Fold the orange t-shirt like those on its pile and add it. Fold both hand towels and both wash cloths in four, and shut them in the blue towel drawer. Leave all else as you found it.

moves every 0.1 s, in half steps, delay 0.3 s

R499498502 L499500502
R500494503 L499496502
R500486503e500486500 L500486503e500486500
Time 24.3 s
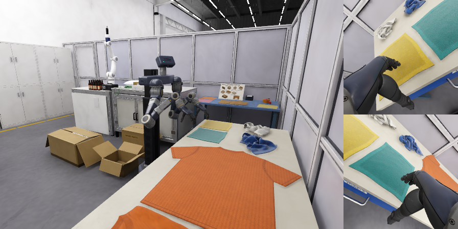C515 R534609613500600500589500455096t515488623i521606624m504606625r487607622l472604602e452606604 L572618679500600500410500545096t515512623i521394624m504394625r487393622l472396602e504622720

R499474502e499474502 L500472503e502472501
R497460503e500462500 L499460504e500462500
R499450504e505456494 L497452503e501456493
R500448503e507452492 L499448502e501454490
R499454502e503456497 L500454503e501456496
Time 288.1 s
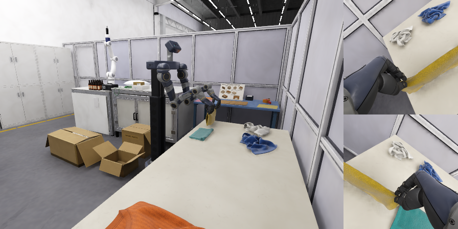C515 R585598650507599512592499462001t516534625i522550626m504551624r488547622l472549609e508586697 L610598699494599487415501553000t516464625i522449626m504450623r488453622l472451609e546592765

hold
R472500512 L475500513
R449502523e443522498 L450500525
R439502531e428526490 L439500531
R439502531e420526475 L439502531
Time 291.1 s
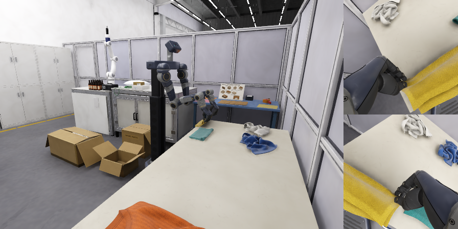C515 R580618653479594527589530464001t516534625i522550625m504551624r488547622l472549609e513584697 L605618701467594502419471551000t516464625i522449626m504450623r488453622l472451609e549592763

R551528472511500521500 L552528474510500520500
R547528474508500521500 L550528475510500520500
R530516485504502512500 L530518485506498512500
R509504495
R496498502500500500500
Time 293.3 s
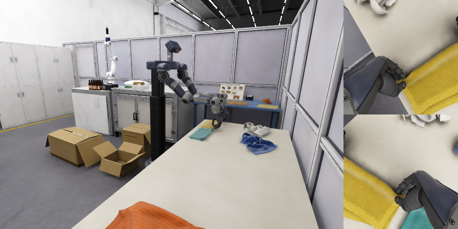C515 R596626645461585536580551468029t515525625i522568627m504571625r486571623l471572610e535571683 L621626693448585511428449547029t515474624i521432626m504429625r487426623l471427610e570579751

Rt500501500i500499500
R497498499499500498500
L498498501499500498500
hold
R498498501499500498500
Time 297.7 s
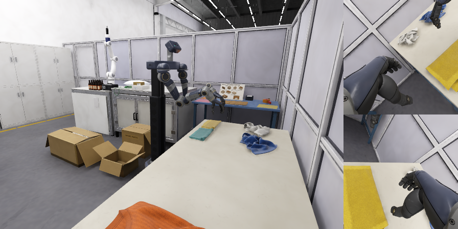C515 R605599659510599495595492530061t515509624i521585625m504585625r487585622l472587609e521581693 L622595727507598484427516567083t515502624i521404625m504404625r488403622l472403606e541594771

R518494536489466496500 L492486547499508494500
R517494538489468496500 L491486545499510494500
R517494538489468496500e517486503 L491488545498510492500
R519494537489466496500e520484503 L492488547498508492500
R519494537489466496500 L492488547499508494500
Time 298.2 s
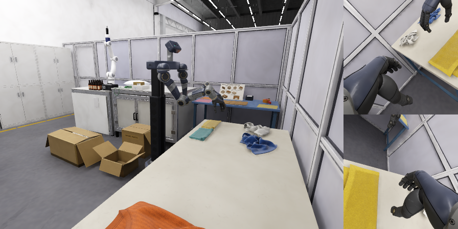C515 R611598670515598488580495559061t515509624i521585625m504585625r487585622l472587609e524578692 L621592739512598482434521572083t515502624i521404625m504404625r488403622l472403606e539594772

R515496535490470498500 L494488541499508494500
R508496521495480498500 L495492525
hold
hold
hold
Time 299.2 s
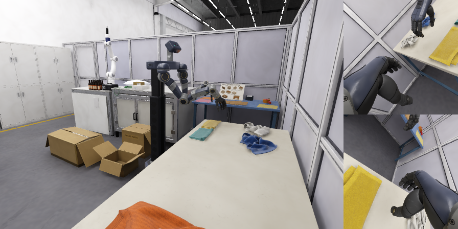C515 R616597679521597484560500580061t515509624i521585625m504585625r487585622l472587609e528575692 L619589750516597480441526576083t515502624i521404625m504404625r488403622l472403606e540594773

B538475499
B545470499
B550468500
B551467500
B548468499
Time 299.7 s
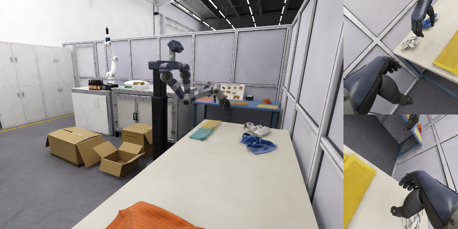C515 R626597661521597484561500580061t515509624i521585625m504585625r487585622l472587609e538575675 L629589733516597480441526576083t515502624i521404625m504404625r488403622l472403606e550594756

B543471499
B536477500
B526483500
B515490500
hold
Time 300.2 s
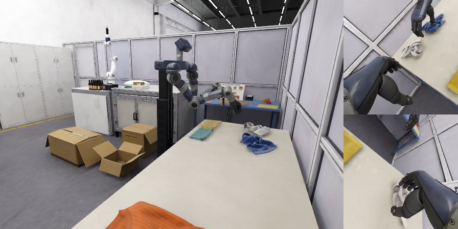C515 R641597635521597485561500580061t515509624i521585625m504585625r487585622l472587609e553575650 L644589706516597480441525577083t515502624i521404625m504404625r488403622l472403606e564594730

hold
hold
hold
hold
hold
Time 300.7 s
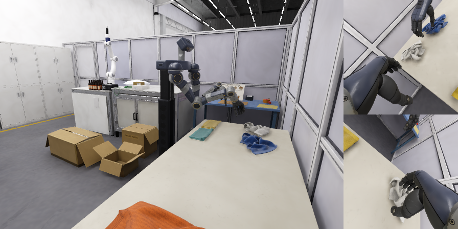C515 R642596632521597484561500580061t515509624i521585625m504585625r487585622l472587609e555575646 L646589704516597480441526576083t515502624i521404625m504404625r488403622l472403606e566594726

hold
hold
hold
hold
R499504498 L499502498
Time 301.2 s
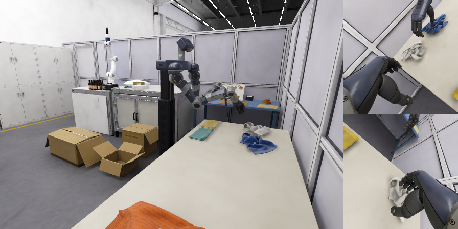C515 R643597631521597484561500579061t515509624i521585625m504585625r487585622l472587609e555575646 L646589703516597480441526576083t515502624i521404625m504404625r488403622l472403606e567594726

R499516498e502516499 L499516498e503516501
R497530499e502532499 L497530499e503534501
R496538500e502540499 L496538500e503542501
R497532499e502534499 L497532499e503536501
R497520499e502522499 L497520499e503522501
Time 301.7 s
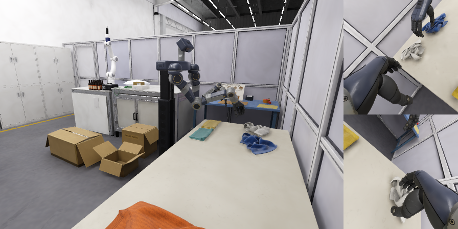C515 R643601632521597484561500579061t515509624i521585625m504585625r487585622l472587609e555579646 L646593703516597480441526576083t515502624i521404625m504404625r488403622l472403606e567598726

L497504499
hold
hold
hold
hold
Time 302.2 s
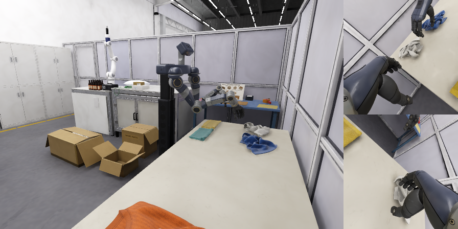C515 R643605632521597484561500579061t515509624i521585625m504585625r487585622l472587609e555584646 L646598703516597480441526576083t515502624i521404625m504404625r488403622l472403606e567603727

R516500519498490496500t500505500i500495500m500495500r501495500l501495500
R532502537496478493500
R537504542495474491500t500502500i500499500m500499500r500496500
R535506538497474490500t501510499i500495500m500498500
R533508535497474490500t500501500i500499500
R531510529497474490500t500508500i500495500m500497500
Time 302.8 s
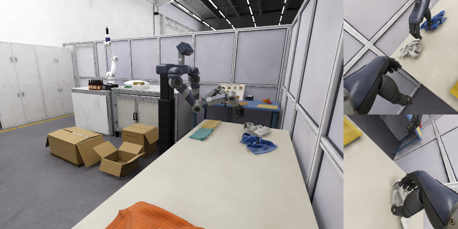C515 R648606637525596485552500585053t515513624i521580625m504581625r488581622l473582609e558581645 L646598703516597480441526576083t515502624i521404625m504404625r488403622l472403606e567603726

R527514527497474490500t499497500i500501500m500499500
R525516523497474490500t500497500
R522518518497474490500
R521520514496478493500
R519526511497486495500
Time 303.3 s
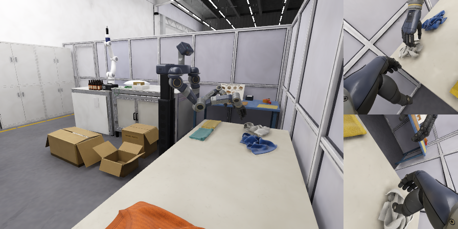C515 R658609646536593490529499596046t515517624i521578625m504579625r487580622l473582609e563576643 L646598703516597480441526576083t515502624i521404625m504404625r488403622l472403606e567603726

R516534510
R514542506
R514546502
R515546499
R514540497
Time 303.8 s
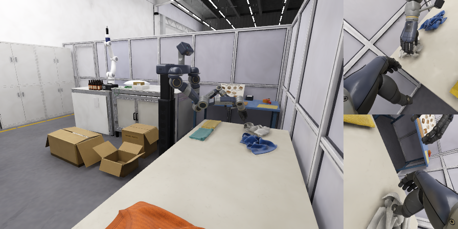C515 R664617650542591493516500599050t515514624i521579625m504579625r487580622l473582609e567572639 L646598703516597480441526576083t515502624i521404625m504404625r488403622l472403606e567603726

R505522497
R499504498
hold
hold
hold
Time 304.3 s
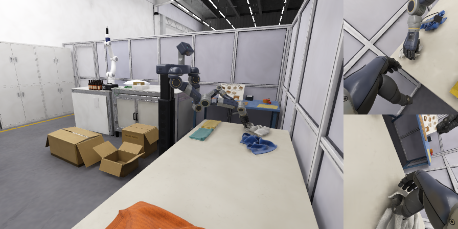C515 R668627649542591493516500599050t515514624i521579625m504579625r487580622l473582609e571567635 L646598703516597480441526576083t515502624i521404625m504404625r488403622l472403606e567603726

hold
hold
R495498498
hold
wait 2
Rt500505500i500495500m500495500r500495500l500495500
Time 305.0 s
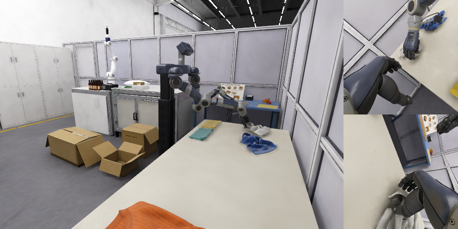C515 R668627649542591493516500599050t515514624i521579625m504579625r487580622l473582609e570568635 L646598703516597480441526576083t515502624i521404625m504404625r488403622l472403606e567603726

hold
Rt500505500i500495500m500495500r500495500l500495500
Rt500504500i500495500m500495500r500495500l500495500
Rt500504500i500495500m500495500r500495500l500495500
Ri500495500m500495500r500495500l500495500
Rt500504500i500495500m500495500r500495500l500495500
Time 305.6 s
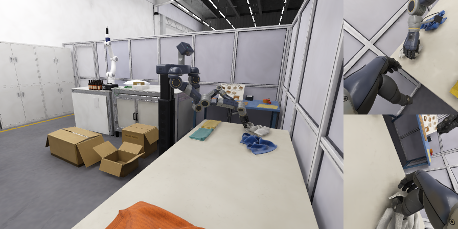C515 R668627649542591493516500599038t515520624i521573625m504573625r487574622l473575609e570568635 L646598703516597480441526576083t515502624i521404625m504404625r488403622l472403606e567603726

Rt500504500i500495500m500495500r500495500l500495500
Rt500504500i500495500m500495500r500495500l500495500
Rt500504500i500495500m500495500r500495500l500495500
Rt499504500i500495500m500495500r500495500l500495500
Rt499504500i500495500m500495500r500495500l500495500
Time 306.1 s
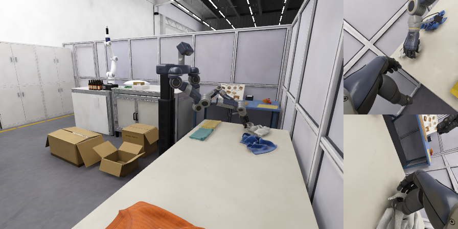C515 R668627649542591493516500599025t516525624i521565625m504565625r487566622l473567609e570568635 L646598703516597480441526576083t515502624i521404625m504404625r488403622l472403606e567603726

Rt500505500i500495500m500495500r500495500l500495500
Rt500505500i500495500m500495500r500495500l500495500
Rt500505500i500495500m500495500r500495500l500495500
Rt500505500i500494500m500495500r500494500l500495500
Rt500505500i500494500m500494500r500494500l500495500
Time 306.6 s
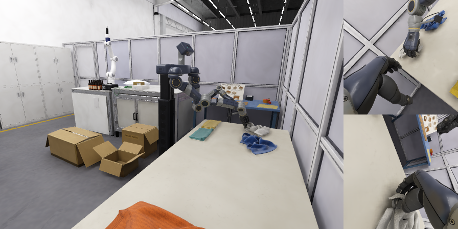C515 R668627649542591493516500599011t515532624i521557626m504557626r487558622l472559609e570568635 L646598703516597480441526576083t515502624i521404625m504404625r488403622l472403606e567603726

Rt500505500i500494499m500494500r500494500l500495500
Rt500506499i500493498m500494499r500494500l500495500
Rt500505499i500496499m500497499l500496500
Rt501518494i499489496m501495497
Rt503531486i498482492m501491494
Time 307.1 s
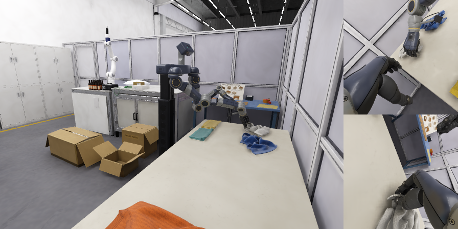C515 R668627649542591493516500599002t515535625i521552626m504550627r487549622l472552609e570568635 L646598703516597480441526576083t515502624i521404625m504404625r488403622l472403606e567603726

Rt505541479i497476489m501488493
hold
hold
hold
R496498500
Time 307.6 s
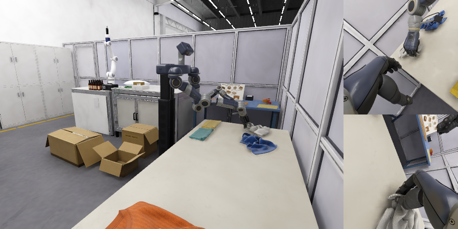C515 R668627649542591493516500599000t515537625i520552626m507549626r487547622l472549609e570568635 L646598703516597480441526576083t515502624i521404625m504404625r488403622l472403606e567603726

hold
R496498502
hold
hold
R496498500
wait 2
R496498500
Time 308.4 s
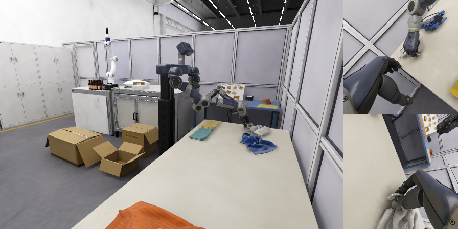C515 R668627650542591493516500599000t516537625i521552626m508549626r487547622l472549609e570568636 L646598703516597480441526576083t515502624i521404625m504404625r488403622l472403606e567603726

R496498502
hold
R496498500
R496498500
hold
R496498500
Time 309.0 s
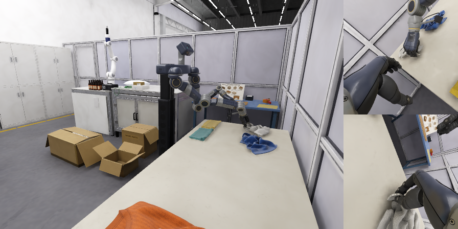C515 R667627650542591493516500599000t516537625i521552626m508550626r487547622l472549609e570568636 L646598703516597480441526576083t515502624i521404625m504404625r488403622l472403606e567603726

R496498500
hold
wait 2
R493472499
R491444500
R489434501500502500500e495502521
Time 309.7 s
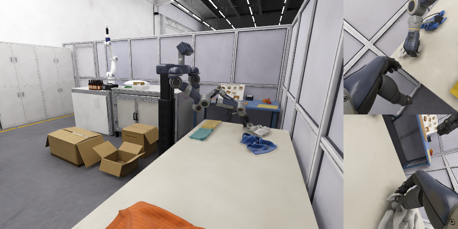C515 R667627650542591493516500599000t515537625i521552626m508550626r487547622l472549609e570569636 L646598703516597480441526576083t515502624i521404625m504404625r488403622l472403606e567603726

R487438500503504501500e496502522
R483440497505514502500e491510522
R482442496506522504500
R480440497506524504500
R476442497506524504500
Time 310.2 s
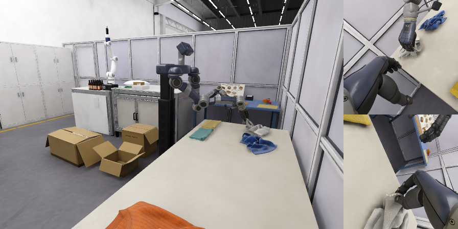C515 R664612650541591493521498598000t515537625i521552626m508550626r487547622l472549609e567572642 L646598703516597480441526576083t515502624i521404625m504404625r488403622l472403606e567603726

R472442494506526504500
R471442492506526504500
R469444491508524503500
R468450489508522503500
R478468493504514503500
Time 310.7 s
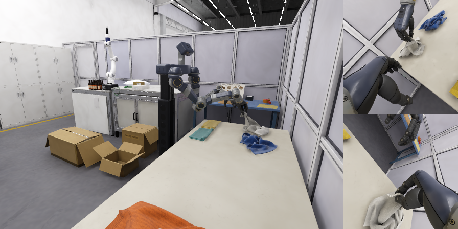C515 R658596649536593489544493590000t515537625i521552626m508550626r487547622l472549609e563575648 L646598703516597480441526576083t515502624i521404625m504404625r488403622l472403606e567603726

R492488497501506502500
hold
hold
hold
hold
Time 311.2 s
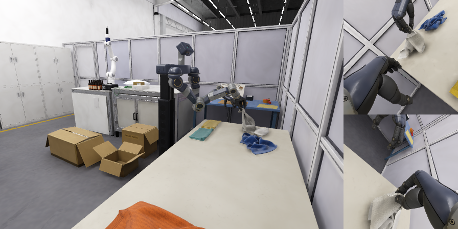C515 R654589648533594489554491584000t515537625i521552626m508550626r487547622l472549609e561576650 L646598703516597480441526576083t515502624i521404625m504404625r488403622l472403606e567603726

hold
hold
hold
hold
hold
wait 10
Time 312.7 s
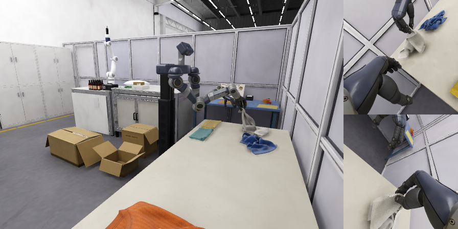C515 R654589648533594489553491584000t515537625i521552626m508550626r487547622l472549609e561576650 L646598703516597480441526576083t515502624i521404625m504404625r488403622l472403606e567603726

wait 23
R495472491506512499500 L492494502496502497500
R496446484511526499500 L485488505493504495500
R497434481513530498500e508482516 L482486509492506493500
R494434480514530497500e509480518 L481486507492506493500
R494436480514532497500 L483486506490506494500
R495436482513532498500 L483486506490506494500
R494434483513530498500 L481488507491506496500
